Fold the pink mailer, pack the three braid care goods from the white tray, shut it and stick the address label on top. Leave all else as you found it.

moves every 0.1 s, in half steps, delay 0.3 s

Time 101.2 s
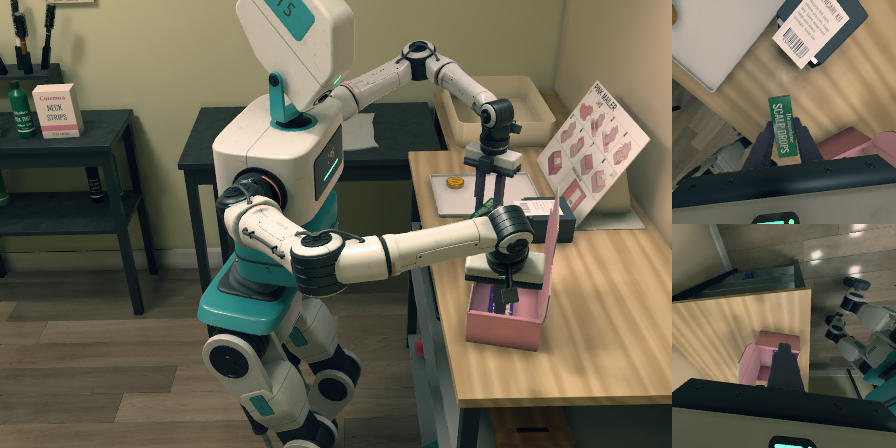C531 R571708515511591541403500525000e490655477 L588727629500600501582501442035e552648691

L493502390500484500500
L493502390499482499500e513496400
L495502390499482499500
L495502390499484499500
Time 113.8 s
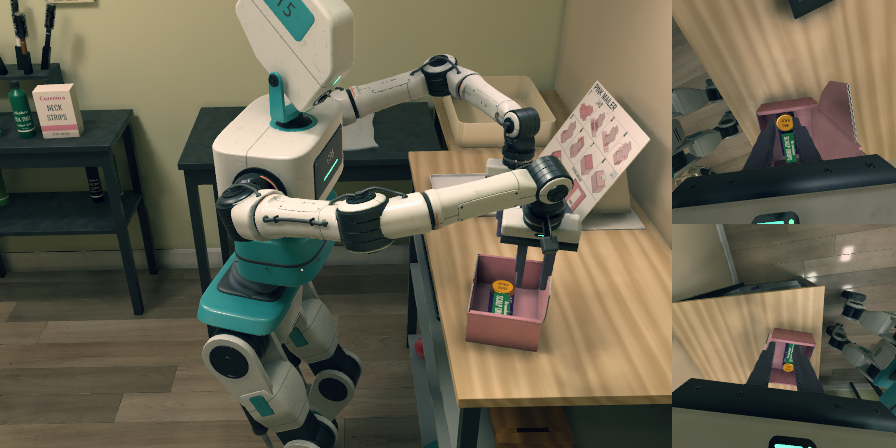C531 R590698523505597524403499525032e513647501 L594715599498599490597500475032e559648671

L578440512493500505500
L575470495494500503500
R501500499 L566500485497500503500
L542512487
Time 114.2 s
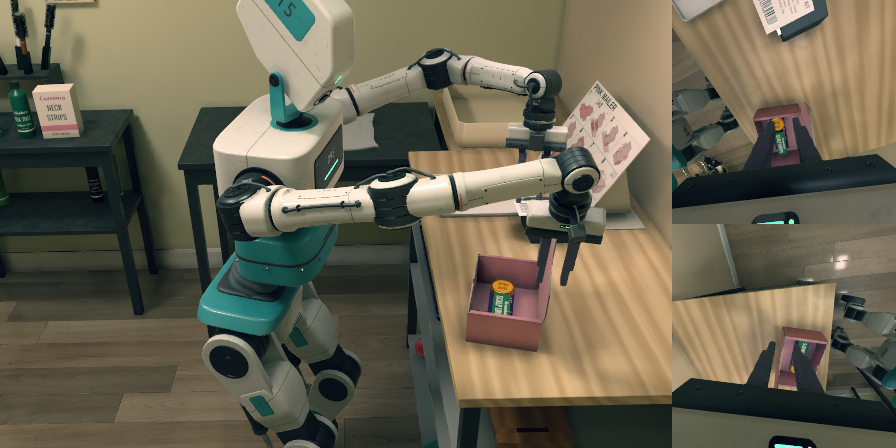C531 R597700525503598521403498525032e521649515 L611699606494598481597501475032e559646669

hold
hold
R500500500
hold
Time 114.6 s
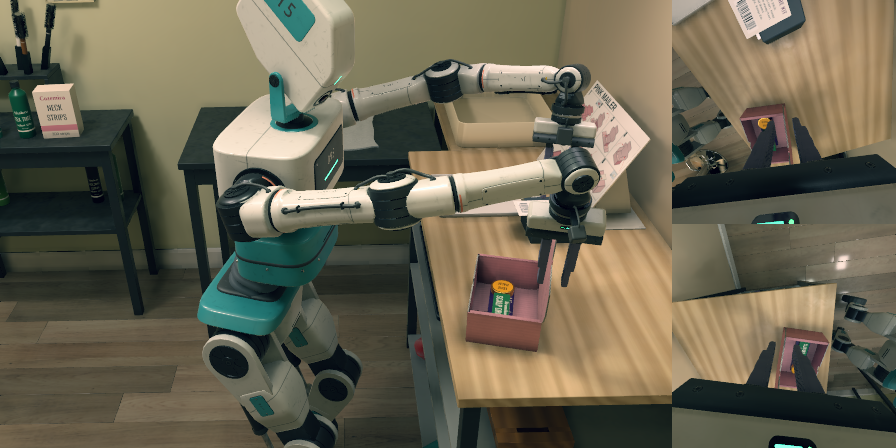C531 R597701525503598521403498525032e521649515 L618700604492598480597503475032e560649656

hold
hold
R499520504 L500520494
R500540508500502500500 L500540489499502501500
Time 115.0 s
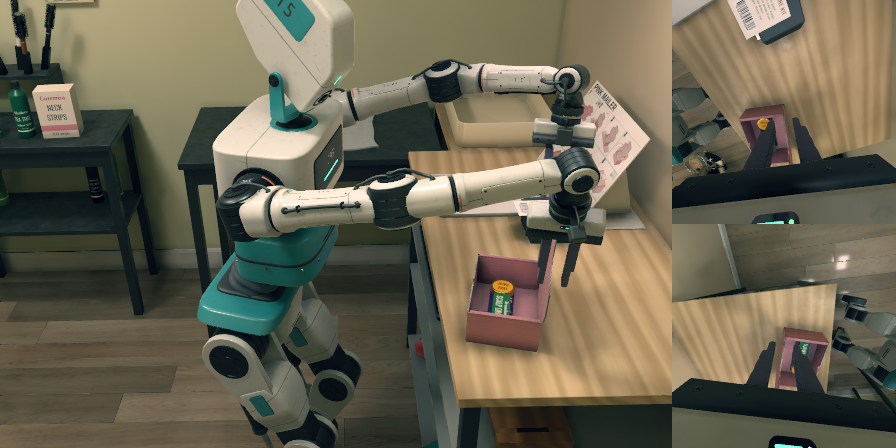C531 R597701525503598521403498525032e521649515 L618700604493598481597502475032e560649656

R500548508 L500548489
R499542507 L500542489
R499526504500502500500 L498526493
hold
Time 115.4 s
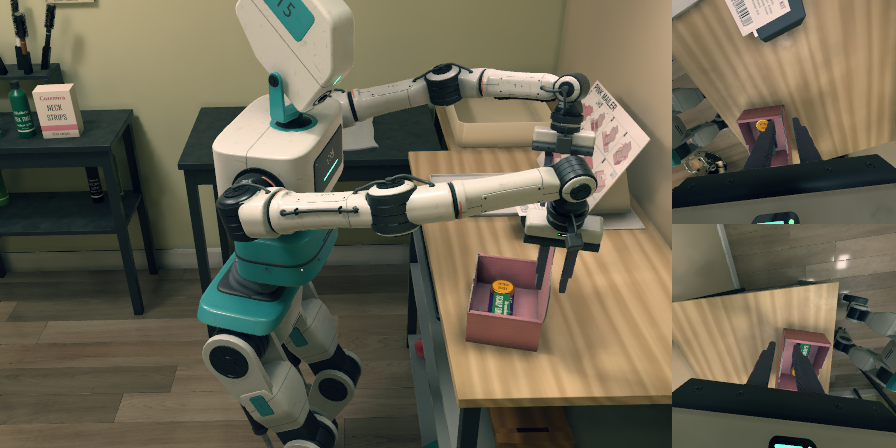C531 R597707527503598521403498526032e520652511 L618707602492598480597503474032e561652657

hold
R500500500500500500468 L500500500500500500468
L500500500
hold
hold
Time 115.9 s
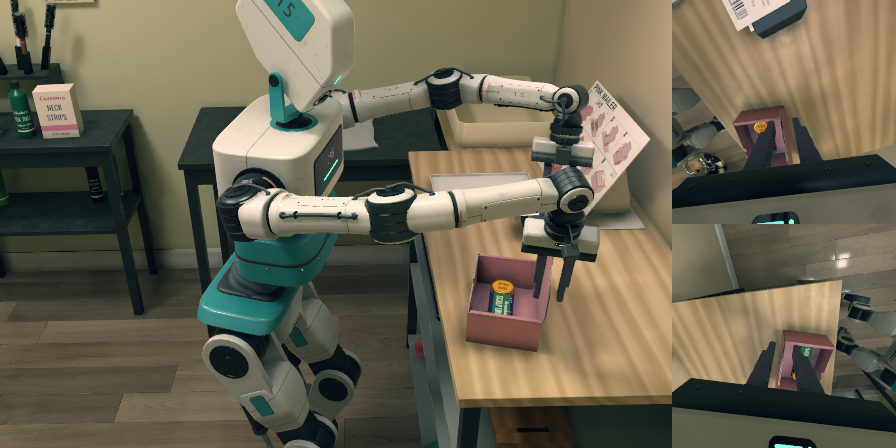C531 R597711527504598521404498527032e520653510 L617711601492598480597502474032e561654657

hold
hold
R499500501500502500500 L500500500500498500500
R494500503500516500500 L493500502500484500500
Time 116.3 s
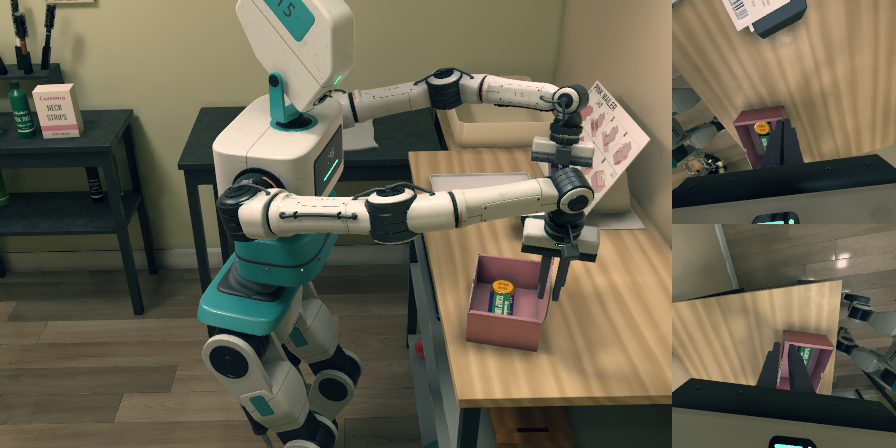C531 R597711527504598521404498527002e520653510 L617711601492598480597503474002e561654657

R487500505500530500500 L485500502501468499500
R485498508500538500500 L482500502501462499500
R483498509500540500500 L483500501501462501500e490482537
R485500511500538500500 L482500499501462501500
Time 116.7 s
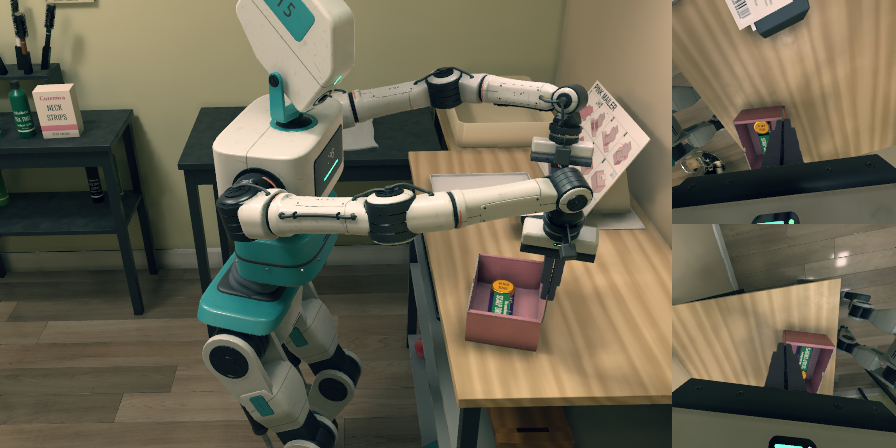C531 R596711528505598520406498535002e517652505 L616711601494598480598502482002e561652662

R486500512500538500500e479480481 L480500498501460501500
R486498512500540500500 L481500497501460501500
R488498513500540500500 L483500495501462501500
R489498515500538500500 L481500494501462501500
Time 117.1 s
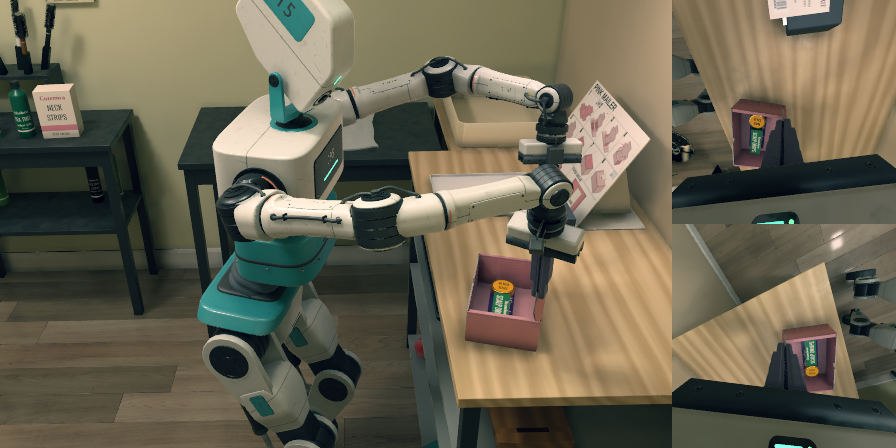C531 R592711529511598517420499560002e512648499 L612711602501598480599501512002e559649670

R489500515500538500500 L483500492501462501500
R491500516500538500500 L483500492501462501500
R492500517500538500500 L484500491500462500500
R492500517500538500500 L485500489501462501500
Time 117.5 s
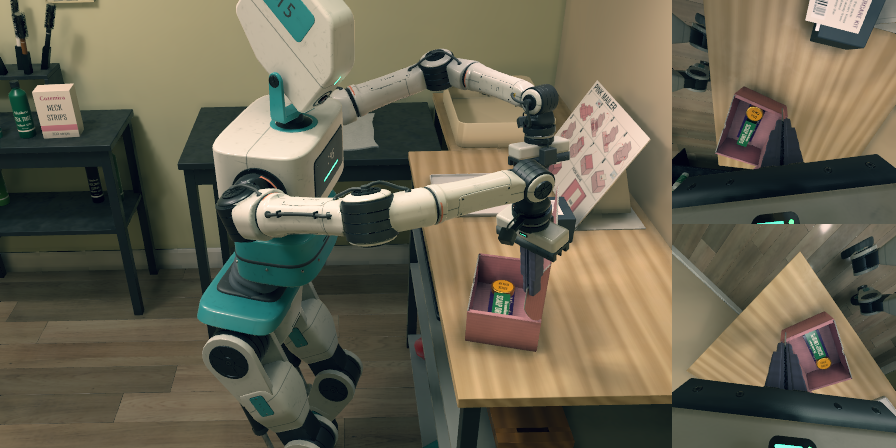C531 R590711532516598512442499581002e508645496 L609711601507598481591501540002e558646673

R494500519500538500500 L485500489501460501500
R497500519500538500500 L485500486500462500500
R497500519500538500500 L485500486500462500500
R498500517500538500500 L487500485500462500500
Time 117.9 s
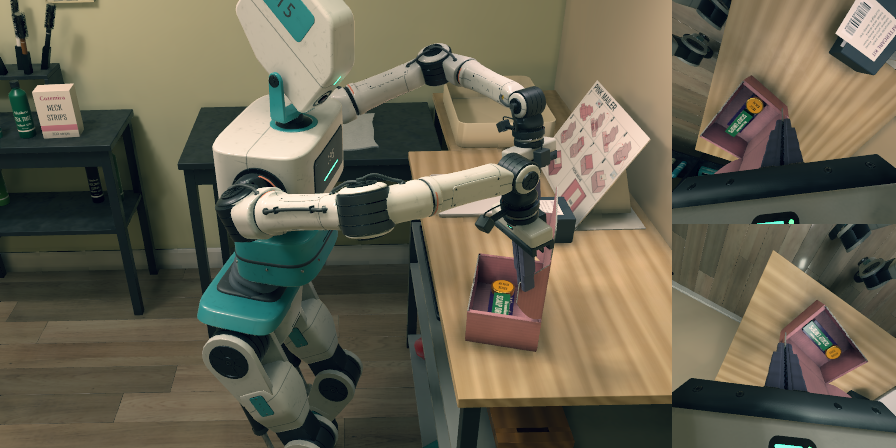C531 R588711536519598507468500595002e508641498 L605711599513598484576500566002e557643673

R499500518500538500500e507480522 L489500485500462500500e496480478
R498500520500538497500 L488502484499462499500
R498502520500538494500 L488502484497462497500
R497504519501536493500 L487504485497464494500
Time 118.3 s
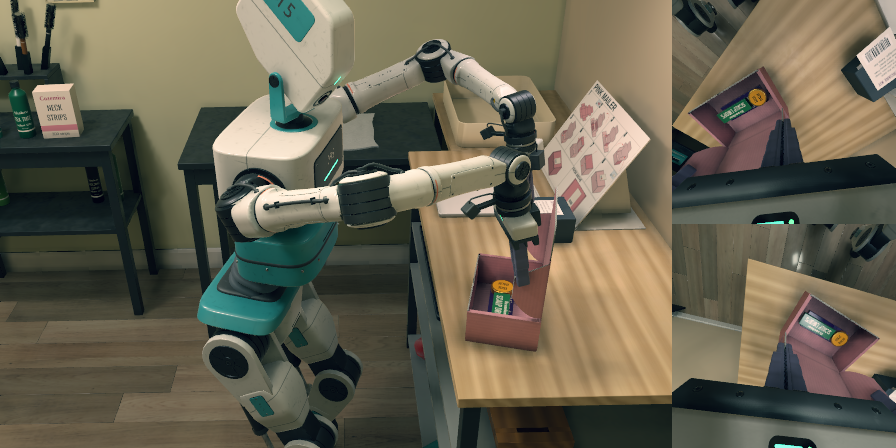C531 R587711539521598501497500600002e509638501 L603711596518598489553500585002e556639669

R494506519500534489500 L485506486495468490500
R486512515495522479500 L480514495494478480500
R476520511493510469500 L473520503492490471500
R472524510491502465500 L472524507490498466500
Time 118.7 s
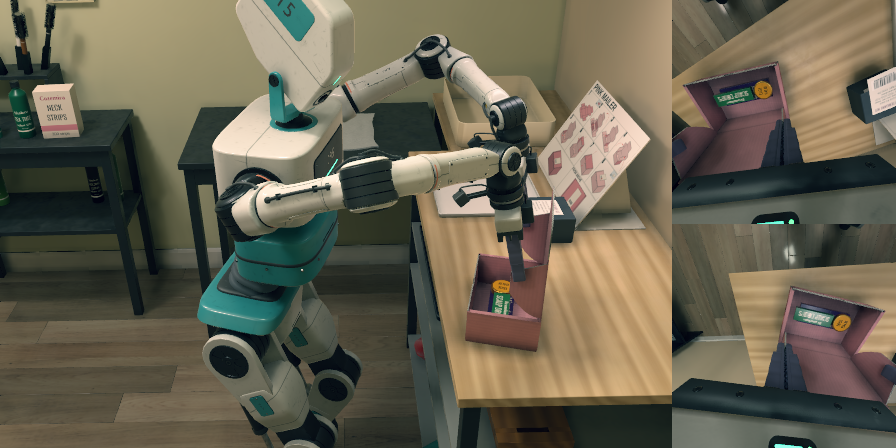C531 R586711543525597494526500597002e509633505 L600711593525597493526500597002e555635666

R473526508490500464500 L472528507490500466500
R475528507490500464500 L475530507491500465500
R475530507490500466500e507506507 L475532507491500465500
R479532505490500466500e526532502 L479534508491500465500
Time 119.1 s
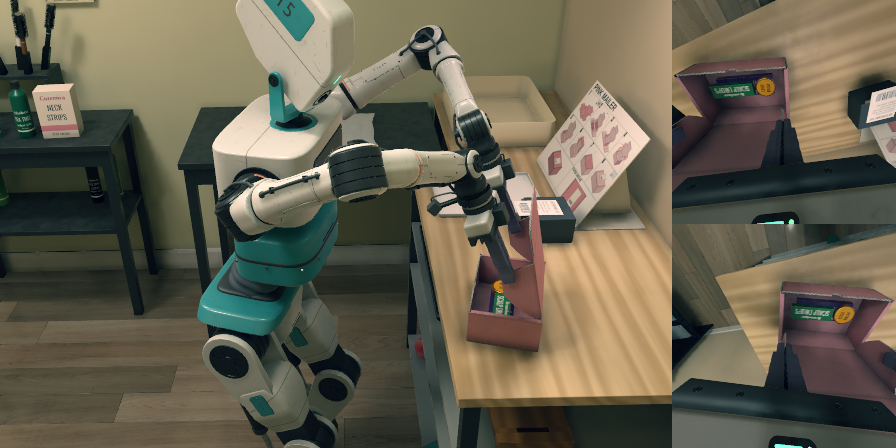C531 R581716546547587486533498594002e503627504 L595715593548587489519502598002e551631671

R483534506491500465500 L483536506491500465500
R487536505491500465500 L485536505491498465500
R487536505490500464500 L487538505490498466500e527554441
R489536503490500466500 L490538502490500466500e524564432
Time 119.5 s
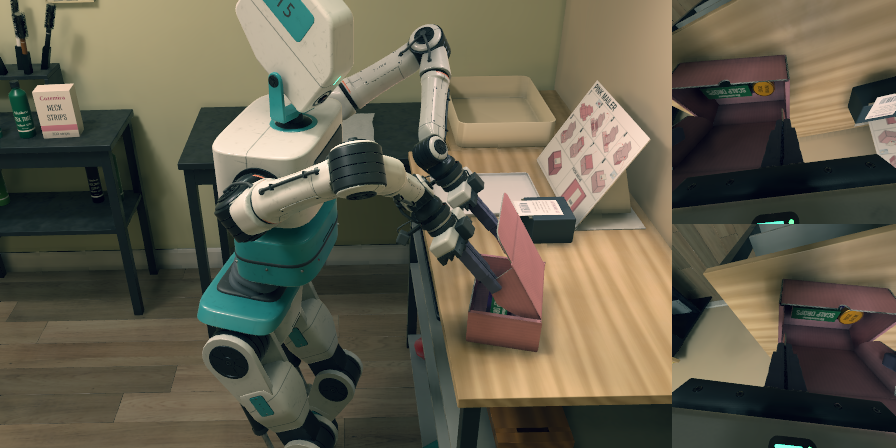C531 R576722547569569479532497595002e508632505 L590722595570569482521503598002e554634666

R492534503492500468520 L493534502492500468520
R496520504496500480500 L494522500495500482500
hold
R500502500 L500502500501498501500
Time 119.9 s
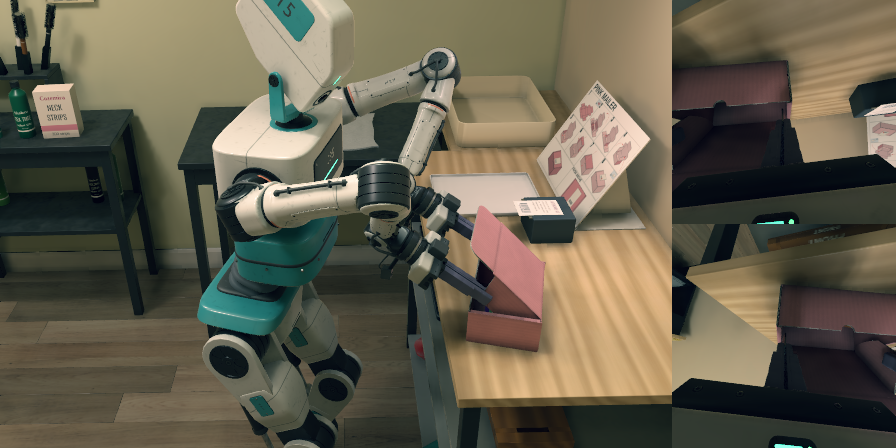C531 R573730548585546475530495595002e520647514 L587730595586545478522505597002e560648652

hold
hold
L501500501500500500500
hold
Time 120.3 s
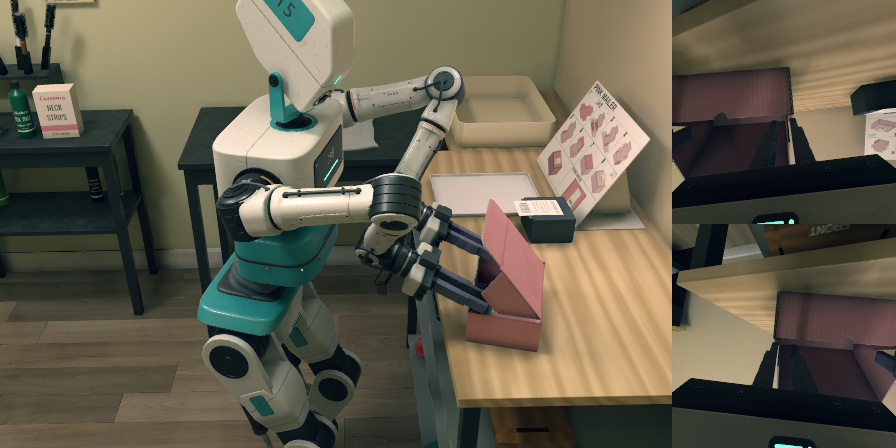C531 R573732548588540475530494595022e521650515 L586732595589540477522506597022e560651650

hold
hold
R475484507499500501500e499484507 L476486508502500504500
R455470513499498507500 L457472517505500507478
